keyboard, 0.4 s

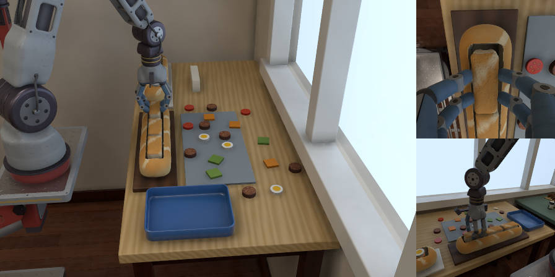R -176 680 1275, 0 100 0, 100 0 9, 32, tips 18 -24 146, 18 24 146, -18 24 146, -18 -24 146. Base. Camera 779, 0 54 84, 100 0 0

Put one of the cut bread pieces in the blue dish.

> d13 r41 s28 x16
